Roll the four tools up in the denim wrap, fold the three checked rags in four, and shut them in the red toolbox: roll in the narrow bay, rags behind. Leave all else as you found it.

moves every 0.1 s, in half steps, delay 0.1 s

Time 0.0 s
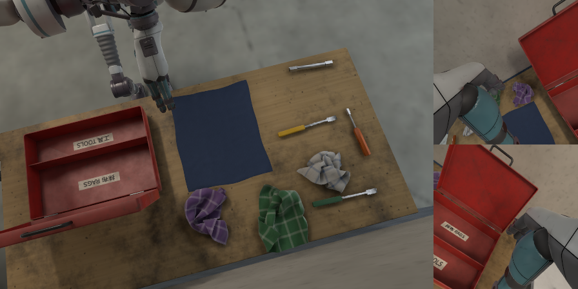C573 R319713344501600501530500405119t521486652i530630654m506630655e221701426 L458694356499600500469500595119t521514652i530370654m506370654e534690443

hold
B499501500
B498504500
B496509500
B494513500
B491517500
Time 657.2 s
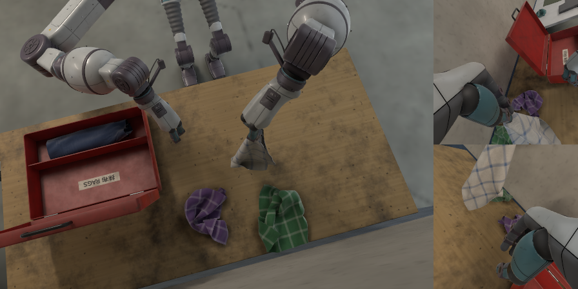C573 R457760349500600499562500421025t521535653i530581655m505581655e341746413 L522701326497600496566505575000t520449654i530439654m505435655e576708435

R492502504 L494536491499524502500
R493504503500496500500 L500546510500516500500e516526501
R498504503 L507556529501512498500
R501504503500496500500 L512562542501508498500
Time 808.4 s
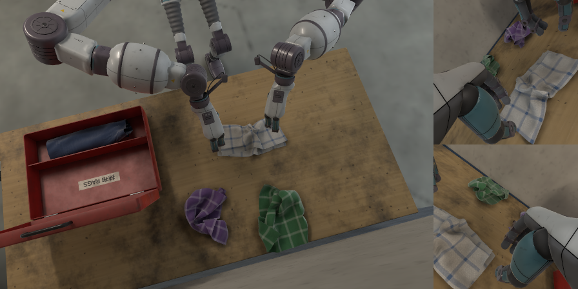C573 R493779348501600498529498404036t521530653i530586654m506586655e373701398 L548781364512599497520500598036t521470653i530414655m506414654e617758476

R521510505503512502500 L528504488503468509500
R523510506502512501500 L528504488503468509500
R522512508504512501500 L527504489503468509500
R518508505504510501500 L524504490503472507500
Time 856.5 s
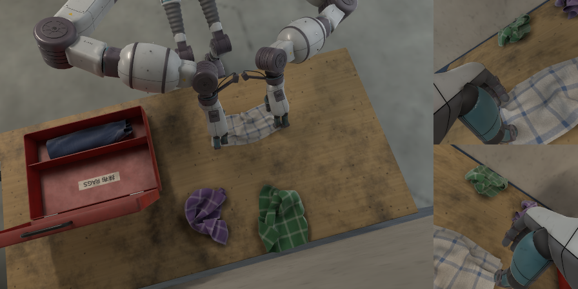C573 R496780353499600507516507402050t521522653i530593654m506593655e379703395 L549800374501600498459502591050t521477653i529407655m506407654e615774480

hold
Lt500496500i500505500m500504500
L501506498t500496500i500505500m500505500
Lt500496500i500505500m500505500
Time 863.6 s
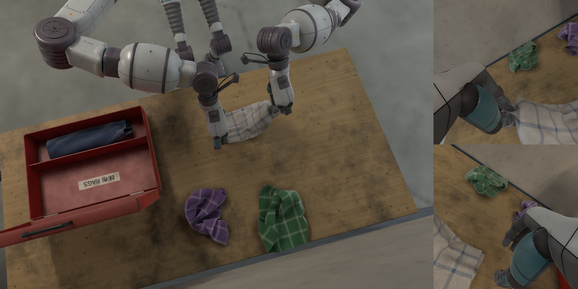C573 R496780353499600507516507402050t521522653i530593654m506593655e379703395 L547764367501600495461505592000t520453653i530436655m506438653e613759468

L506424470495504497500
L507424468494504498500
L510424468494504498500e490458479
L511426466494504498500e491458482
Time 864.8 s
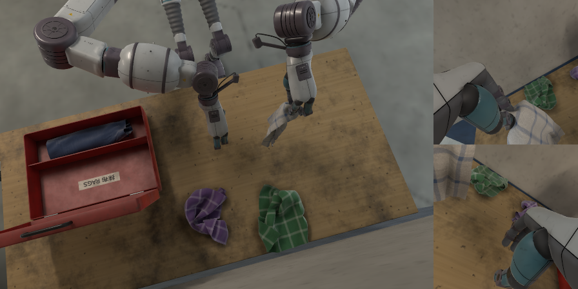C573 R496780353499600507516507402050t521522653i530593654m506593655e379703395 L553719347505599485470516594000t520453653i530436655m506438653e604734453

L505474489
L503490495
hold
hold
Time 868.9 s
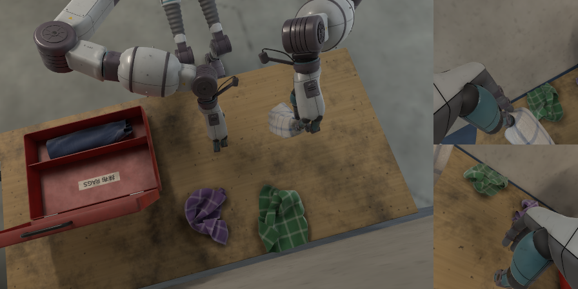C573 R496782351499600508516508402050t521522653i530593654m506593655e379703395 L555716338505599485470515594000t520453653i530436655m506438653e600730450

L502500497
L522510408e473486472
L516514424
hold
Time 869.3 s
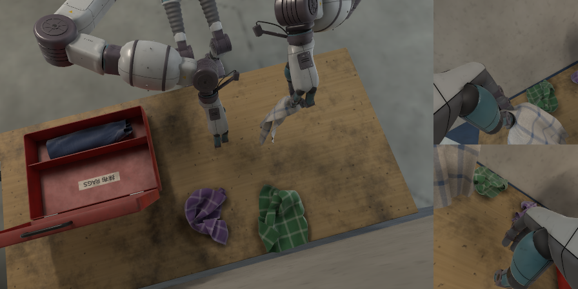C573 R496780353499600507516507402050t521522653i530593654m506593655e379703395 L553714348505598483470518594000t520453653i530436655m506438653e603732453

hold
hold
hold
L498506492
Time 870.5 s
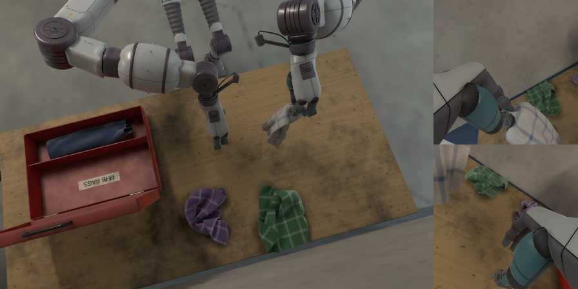C573 R496780352499600507516507402050t521522653i530593654m506593655e379703395 L554714345505598483470517594000t520453653i530436655m506438653e602731452

hold
hold
hold
hold
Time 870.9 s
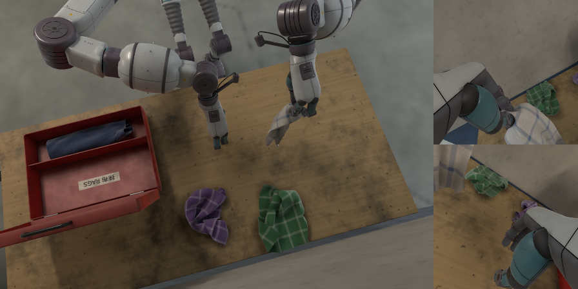C573 R496780353499600507516507402050t521522653i530593654m506593655e379703395 L554714344505598483470517594000t520453653i530436655m506438653e602731452

hold
hold
hold
hold
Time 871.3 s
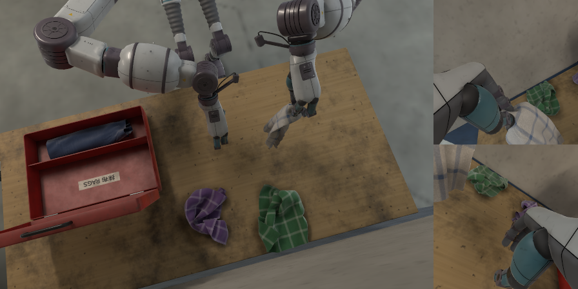C573 R496780353499600507516507402050t521522653i530593654m506593655e379703395 L554714344505598483470517594000t520453653i530436655m506438653e602731452

hold
hold
hold
hold
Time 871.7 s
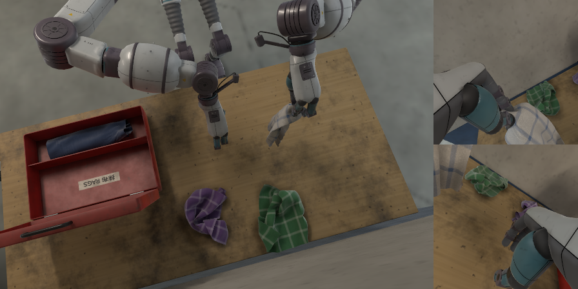C573 R496780353499600507516507402050t521522653i530593654m506593655e379703395 L554714344505598483470517594000t520453653i530436655m506438653e602731452

hold
hold
hold
hold
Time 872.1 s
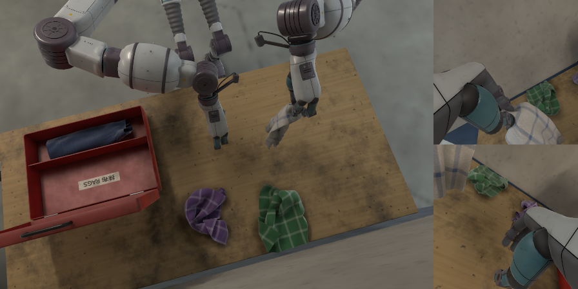C573 R496780353499600507516507402050t521522653i530593654m506593655e379703395 L554714344505598483470517594000t520453653i530436655m506438653e602731452

hold
hold
hold
hold
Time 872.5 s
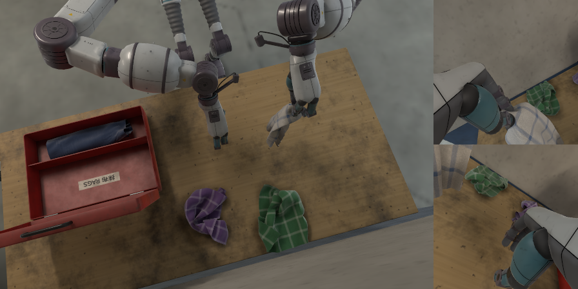C573 R496780353499600507516507402050t521522653i530593654m506593655e379703395 L554714344505598483470517594000t520453653i530436655m506438653e602731452

hold
hold
hold
hold
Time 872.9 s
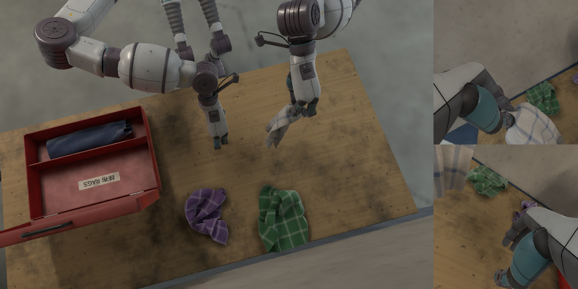C573 R496780353499600507516507402050t521522653i530593654m506593655e379703395 L554714344505598483470517594000t520453653i530436655m506438653e602731452

hold
hold
hold
hold
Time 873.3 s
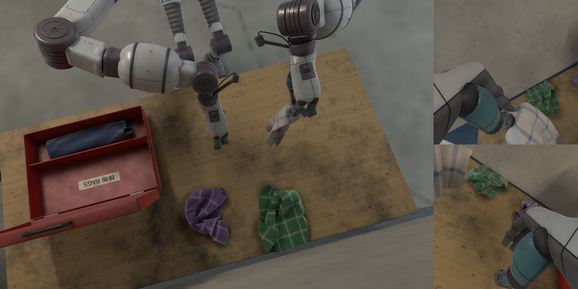C573 R496780353499600507516507402050t521522653i530593654m506593655e379703395 L554714344505598483470517594000t520453653i530436655m506438653e602731452

hold
hold
hold
hold
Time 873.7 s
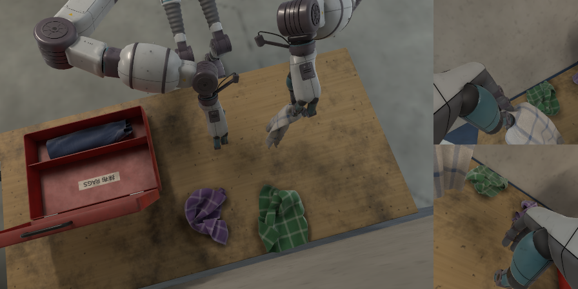C573 R496780353499600507516507402050t521522653i530593654m506593655e379703395 L554714344505598483470517594000t520453653i530436655m506438653e602731452

hold
hold
hold
hold
R498498499499500497500 L500498500500504500500
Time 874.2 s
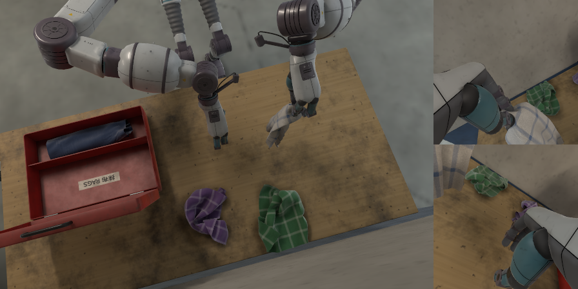C573 R496780353499600507516507402050t521522653i530593654m506593655e379703395 L554714344505598483470517594000t520453653i530436655m506438653e602731452

R499498497499498494500 L502496501500508500500
R498496496500496490500 L503492502501516498500
R496494495499494484500 L503488502503524499500
R493490493498494479500 L504484501502530501500
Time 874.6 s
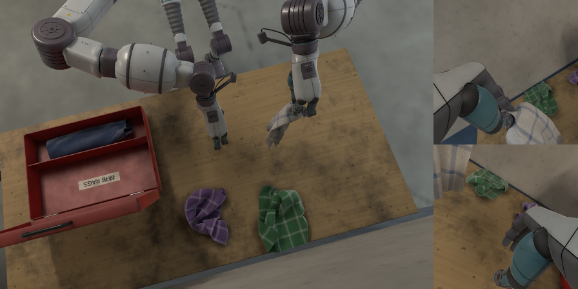C573 R496780352503600507518506402050t521522653i530593654m506593655e377704396 L554713345504599484478517596000t520453653i530436655m506438653e603731452

R492490490497494476500 L506482502502534501500
R492490490497494476500 L506482502502534501500
R494490491497492476500e450518519 L506480502502534501500
R494490491497492476500e453522519 L506482502503536499500
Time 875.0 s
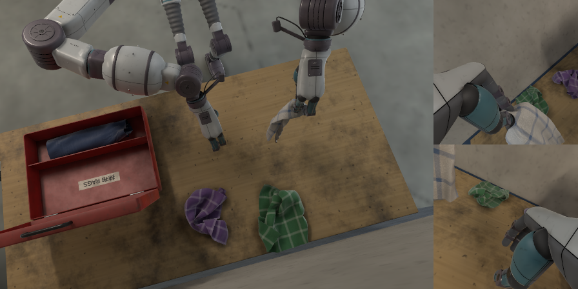C573 R496777350519598505523501403050t521522653i530593654m506593655e367709398 L555710345500599484501516599000t520453653i530436655m506438653e604731454

R492490490497494476500e453528519 L506480502501536498500
R492492490497494476500e456532518 L506482502500536500500
R494492488498492474500e460526519 L504482501502536501500
R497490486500494476500e461526517 L506482502503536499500
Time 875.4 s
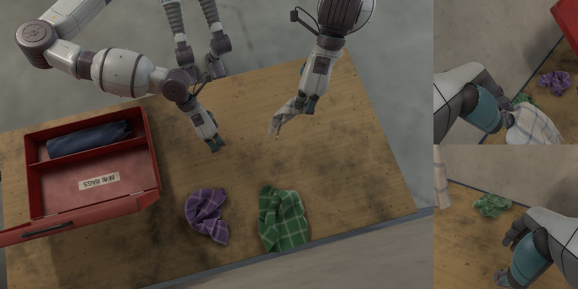C573 R495775348534594505528494404050t521522653i530593654m506593655e358714402 L556706345497599485526515595000t520453653i530436655m506438653e604731453

R500490486501494474500e471528514 L505480503503534499500
R504494488501496474500e475528512 L502484504503534499500
R506490485502496472500 L503482502503536499500
R507490486502496472500 L503482502504536498500
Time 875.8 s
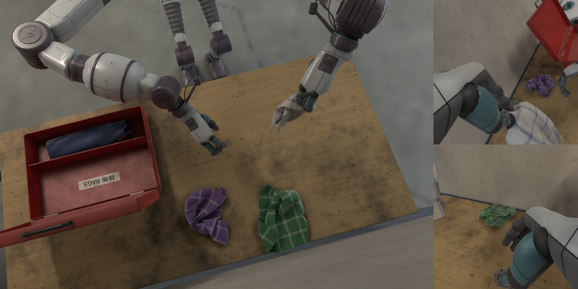C573 R496773346550586507530490405050t521522653i530593654m506593655e352719405 L556702346494599488549513586000t520453653i530436655m506438653e602728451

R509490484505496472500 L505482503504536498500
R510492485505498472500 L502482504502536497500
R509490484502498472500 L504482505501534498500
R510492485502496472500 L502482504501534498500
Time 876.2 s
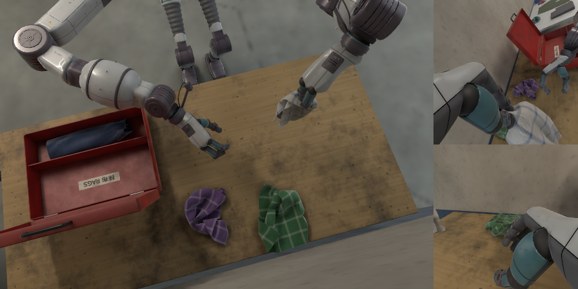C573 R499770342567573511530486406050t521522653i530593654m506593655e348726407 L557698347492599492572511568000t520452653i530436655m506438653e596723446

R509492484504496473500 L504484505504534498500
R509492484504498476500 L502484504504532498500
R508494488503498478500e500516500 L502486504504528498500
R506496492501498484500 L501490503502520497500
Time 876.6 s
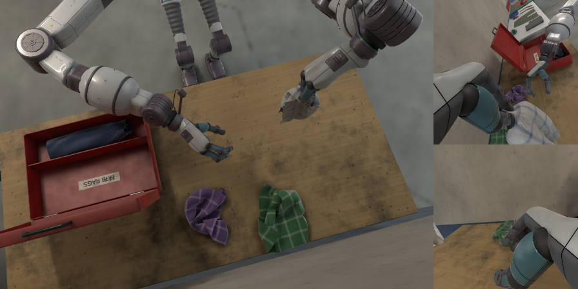C573 R501768340577562514530484406050t521522653i530593654m506593655e348730407 L558695348492600495585510553000t520452653i530436655m506438653e592718443

R503498495501500488500 L501492503501512498500
hold
hold
hold
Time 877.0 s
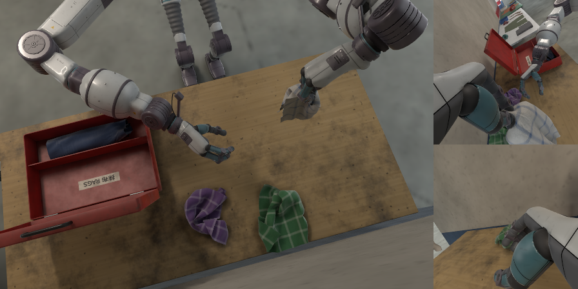C573 R502767339581556515529483406050t521522653i530593654m506593655e348732407 L558694349492600496588509546000t520452653i530436655m506438653e588715442

L500500500
hold
hold
L500498500
L501498503
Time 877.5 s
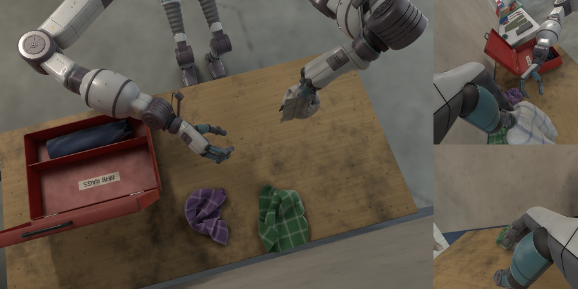C573 R502767339581556515529483406050t521522653i530593654m506593655e348732407 L558694349492600496588509546000t520452653i530436655m506438653e588715442

hold
hold
hold
hold
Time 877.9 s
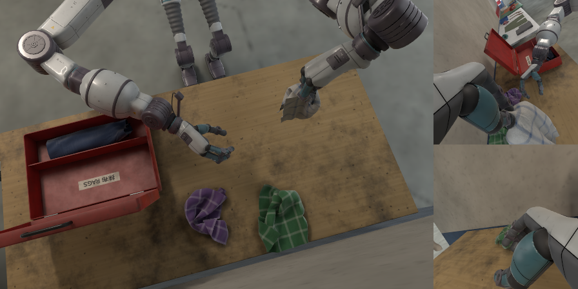C573 R502767339581556515529483406050t521522653i530593654m506593655e348732407 L558694349492600496588509546000t520452653i530436655m506438653e589715442

hold
hold
R506496502501498498500t500502500i500499500m500498500
R515494503504498498500t500505500i500496500m500494500
R527488507507498493500t500509500i500492500m500491500
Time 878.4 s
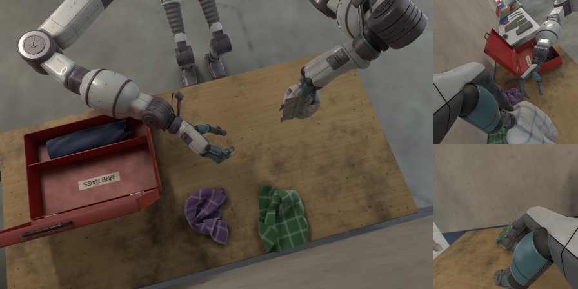C573 R503767339581556515529483406050t521522653i530593654m506593655e348732407 L558694349492600496588509546000t520452653i530436655m506438653e589715442

R538486509510498490500t500511500i500490500
R548482511512498486500t500509500i500494500m500494500
R554478513513498485500t500503500i500496500m500496500
R559478514514498483500t500499500i499500500m500499500e531520480
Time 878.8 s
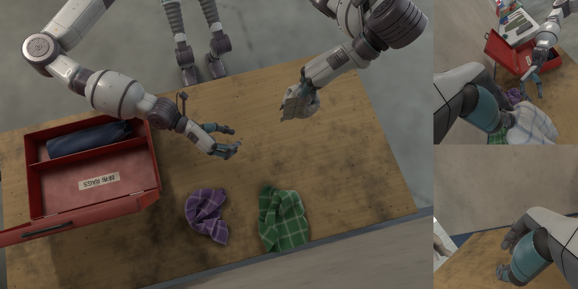C573 R510763341585550520530487405030t521533653i530583654m506583655e352733404 L558694349492600496588509546000t520452653i530436655m506438653e589715442

R560476515514498483500t501505499i500496500m500497499e534522479
R560480515515498486500t500501500i500499500m500499500e539528478
R560480515514500487500t500502500m500498500e541536480
R560488515511500488500t501507498i500496499m500497499
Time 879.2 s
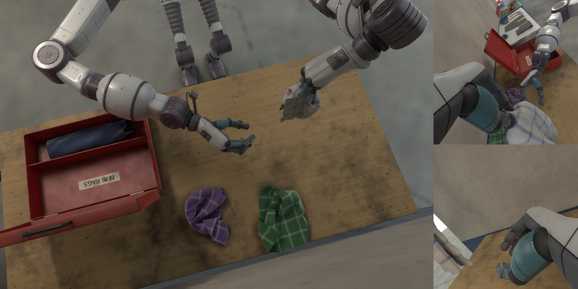C573 R522758344589538526530493405024t521536653i530581654m506580654e360737399 L558694349492600496588509546000t520452653i530436655m506438653e588715442

R560490515510500490500t500500501i500499500m501500500
R556492514508500491500t500499500m500501500
R549492514507500493500
R535496509505500493500t500498500 L500500500
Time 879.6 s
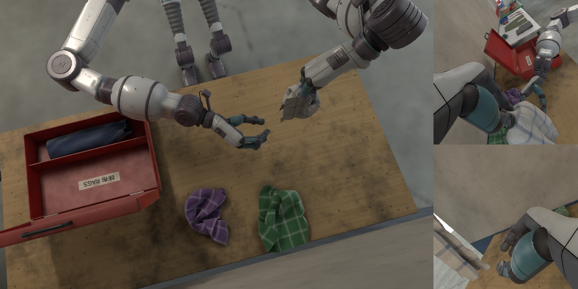C573 R534756348591530529531499405021t522537653i530579654m506580654e368745396 L558694349492600496588509546000t520452653i530436655m506438653e588715442

R523496506
R509500501501502498500
R503498502
hold
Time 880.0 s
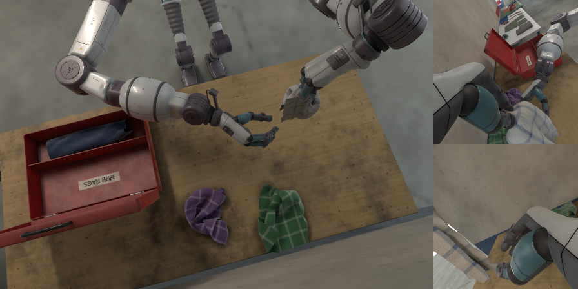C573 R540755349592527529530500405024t521536653i530580654m506580654e373750394 L558694349492600496588509546000t520452653i530436655m506438653e588715442

hold
hold
hold
R504500501
R509500501
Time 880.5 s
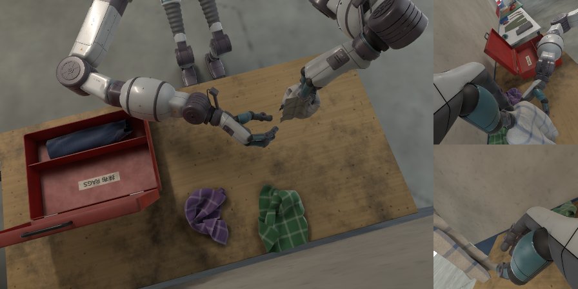C573 R540755350592526529530500405024t521536653i530580654m506580654e373751395 L558694349492600496588509546000t520452653i530436655m506438653e588715442

R518502505
R526502508e522508493
R534504511
R538504512501500498500
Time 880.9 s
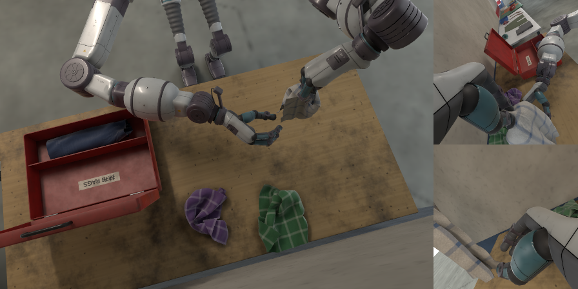C573 R544755351592526529530500405024t521536653i530580654m506580654e376752394 L558694349492600496588509546000t520452653i530436655m506438653e588715442

R538504512
R533504508
R523500506
R514502505
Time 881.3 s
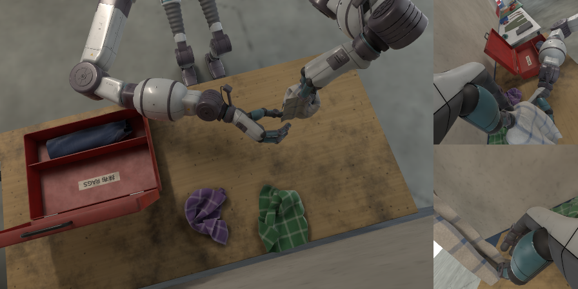C573 R551756353592526529530500405024t521536653i530580654m506580654e382756392 L558694349492600496588509546000t520452653i530436655m506438653e588715442

hold
hold
hold
hold
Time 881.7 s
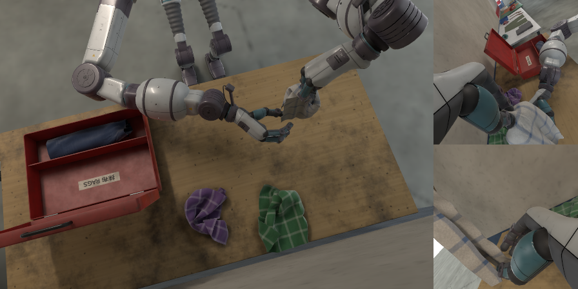C573 R552756353592526529530500405024t521536653i530580654m506580654e384758392 L558694349492600496588509546000t520452653i530436655m506438653e588715442

R500500500
hold
Rt500503500i500498500m500497500
Rt500505500i500496500m500495500
Rm500495500
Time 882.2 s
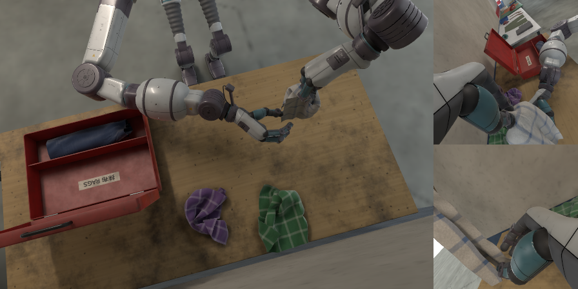C573 R552756353592526529530500405021t522537653i530579654m506579654e384758392 L558694349492600496588509546000t520452653i530436655m506438653e588715442

Rt500504500i500496500m500495500
Rt500504500i500496500m500495500
Rt500504500i500496500m500495500
Rt500504500i500496500m500495500
